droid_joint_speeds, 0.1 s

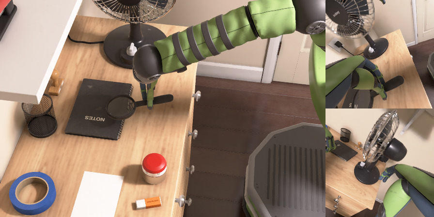R joints -54 17 -14 108 -48 48 66, 520 21 209, 0 0 -100, 100 0 0, 118, tips 15 -28 141, 23 110 144, 6 110 144. L joints 6 31 -14 81 24 63 -97, 657 367 73, -3 6 -100, -37 92 7, 15, tips 14 -26 147, 23 -57 144, 6 -57 144. Torso joints 463. Camera 468 1358 1168, 10 -66 -75, -99 -16 1

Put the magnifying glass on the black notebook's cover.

[0.00, 0.00, 0.00, 0.00, 0.00, 0.00, 0.00, 0.00, 0.000, 0.000, 0.000, 0.000, 0.000, 0.000, 0.000, 0.000, 0.000, -0.15, 0.07, -0.12, -0.06, 0.07, -0.37, 0.61, 0.99, 0.000, 0.000, 0.000, 0.000, 0.000, 0.000, 0.000, 0.000, 0.000, 0.000]
